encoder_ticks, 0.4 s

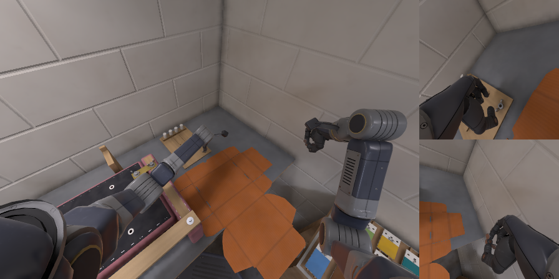R joints 31 42 -21 104 21 -105 2, 523 -281 303, -1 0 -100, 100 0 -1, 4, tips 18 33 106, 18 59 108, 6 45 63, -10 43 56, -22 41 51. L joints 6 44 -42 51 -2 -62 54, 656 132 63, -1 0 -100, -94 -34 0, 13, tips 18 -28 106, 17 -67 108, 6 -44 74, -10 -41 66, -22 -39 60. Torso joints 700. Base. Camera 113 12 739, 66 10 -75, 16 -99 0
2406,2527,1804,3231,2291,854,2074,4,18,33,106,18,59,108,6,45,63,-10,43,56,-22,41,51,2115,2545,1570,2623,2031,1343,2657,13,18,-28,106,17,-67,108,6,-44,74,-10,-41,66,-22,-39,60,700,0,0,2048

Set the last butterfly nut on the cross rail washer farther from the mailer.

2406,2527,1804,3232,2291,854,2074,0,18,35,105,19,53,105,6,45,63,-10,42,56,-21,41,52,2099,2536,1570,2569,2015,1400,2682,13,18,-28,106,17,-66,108,6,-44,74,-10,-41,65,-22,-39,60,700,0,0,2048
